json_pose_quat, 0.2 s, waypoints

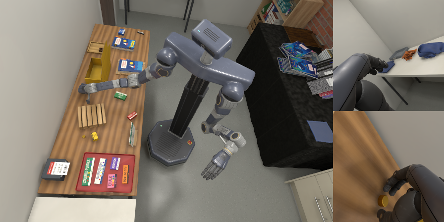R 283 -765 18, -42 -18 -89, 40 -92 -1, 33, tips 14 22 124, 23 70 124, 6 71 125, -10 41 63, -22 40 57. L 439 299 329, 56 -14 -82, -79 20 -57, 96, tips 15 12 123, 21 -106 124, 4 -106 125, -13 -107 122, -28 -104 102. Base. Camera 844 106 1322, -51 -15 -85, -50 86 14
{"right": {"position": [0.283, -0.765, 0.018], "rotation": [0.045, 0.952, 0.201, -0.228], "gripper": 0.033, "thumb": [0.014, 0.022, 0.124], "index": [0.023, 0.070, 0.124], "middle": [0.006, 0.071, 0.125], "ring": [-0.010, 0.041, 0.063], "little": [-0.022, 0.040, 0.057]}, "left": {"position": [0.439, 0.299, 0.329], "rotation": [0.186, -0.587, 0.752, -0.236], "gripper": 0.096, "thumb": [0.015, 0.012, 0.123], "index": [0.021, -0.106, 0.124], "middle": [0.004, -0.106, 0.125], "ring": [-0.013, -0.107, 0.122], "little": [-0.028, -0.104, 0.102]}, "base": [0.000, 0.000, 0.000]}

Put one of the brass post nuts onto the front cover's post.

{"right": {"position": [0.282, -0.764, 0.022], "rotation": [0.041, 0.953, 0.199, -0.226], "gripper": 0.039, "index": [0.025, 0.080, 0.126], "ring": [-0.010, 0.041, 0.065], "little": [-0.022, 0.040, 0.058]}, "left": {"position": [0.440, 0.298, 0.329], "rotation": [0.186, -0.586, 0.752, -0.236]}}
